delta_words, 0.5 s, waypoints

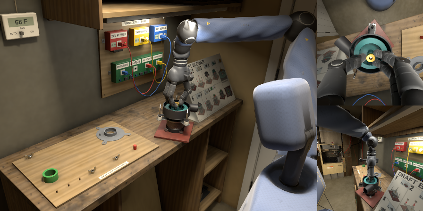R 105 504 1126, -1 100 0, -85 -1 -52, 17, tips 0 -21 176, 15 18 177, -15 18 178. Base. Camera 654, 2 42 91, 100 -4 0

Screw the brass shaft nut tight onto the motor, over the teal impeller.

R left 2 away 1 ccw 55 close 1t500501500i500500500m500500500 B500500500
